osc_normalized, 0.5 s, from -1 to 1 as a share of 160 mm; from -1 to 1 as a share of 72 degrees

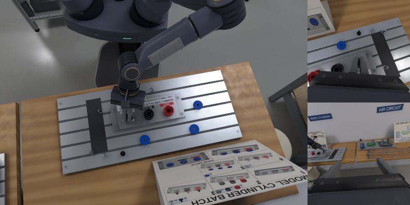R 237 -498 274, 91 30 -30, 31 -95 -2, 110. L 552 115 74, 47 -4 -88, -8 -100 0, 6. Base. Camera 759 202 876, -32 1 -95, -10 99 4

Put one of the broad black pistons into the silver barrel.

[0.000, 0.000, 0.000, 0.000, 0.000, 0.000, -1.00, -0.001, -0.003, -0.026, 0.000, 0.000, 0.000, 1.00, 0.000, 0.000, 0.000]
